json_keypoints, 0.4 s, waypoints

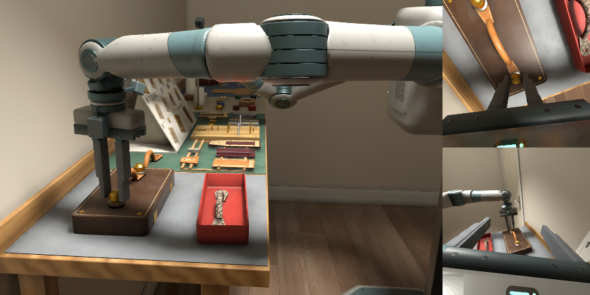R 711 -15 283, 24 97 -7, 93 -25 -26, 128. L 751 400 66, 0 0 -100, -97 26 0, 31. Base. Camera 456 1162 398, 11 -95 -29, -99 -11 0
{"right": {"points": [681.7, -131.4, 291.3, 641.7, 3.4, 301.8, 779.7, -34.0, 263.6]}, "left": {"points": [750.9, 400.2, 186.4, 726.1, 406.4, 66.4, 775.7, 393.1, 66.4]}, "base": [0.0, 0.0, 0.000]}

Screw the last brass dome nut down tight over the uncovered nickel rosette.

{"right": {"points": [681.5, -131.0, 291.1, 641.6, 3.8, 301.6, 779.6, -33.6, 263.5]}, "left": {"points": [751.9, 399.1, 186.2, 733.9, 380.6, 66.2, 768.9, 418.1, 66.2]}, "base": [0.8, 0.0, 0.000]}
